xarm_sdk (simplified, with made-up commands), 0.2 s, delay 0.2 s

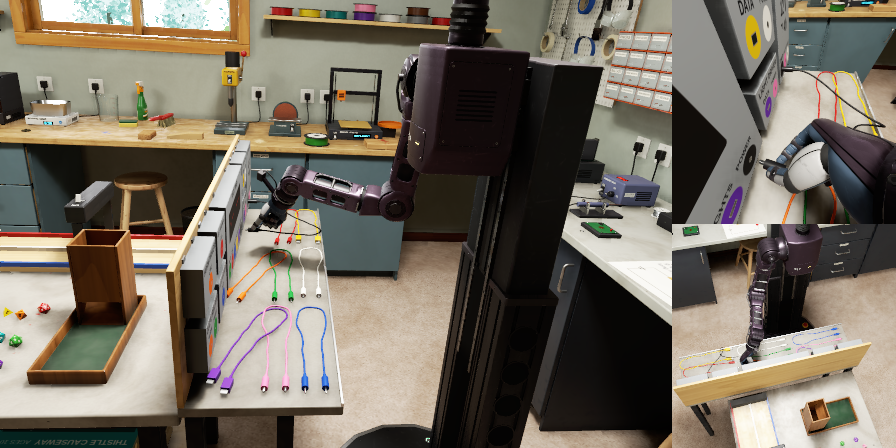R 446 -356 78, 61 18 -77, -15 -93 -34, 1, tips 18 29 104, 13 49 105, 6 38 52, -8 36 47, -18 35 43. Base. Camera 358 909 611, -10 -92 -38, -100 8 6
arm.set_servo_cartesian([445.9, -355.8, 77.7, -156.4, -32.9, -22.6])
arm.set_gripper_position(15)
arm.move_thumb(18.0, 29.4, 104.2)
arm.move_index(13.3, 49.0, 105.2)
arm.move_middle(5.6, 37.7, 52.4)
arm.move_ring(-8.3, 35.7, 46.9)
arm.move_little(-18.4, 35.0, 42.9)
base.move(0.0, 0.0, 0.0)

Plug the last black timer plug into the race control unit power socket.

arm.set_servo_cartesian([447.0, -357.7, 78.0, -156.0, -34.2, -20.4])
arm.set_gripper_position(0)
arm.move_thumb(17.7, 38.8, 101.1)
arm.move_index(14.5, 39.0, 101.8)
arm.move_ring(-8.4, 35.6, 46.5)
arm.move_little(-17.8, 34.3, 43.5)
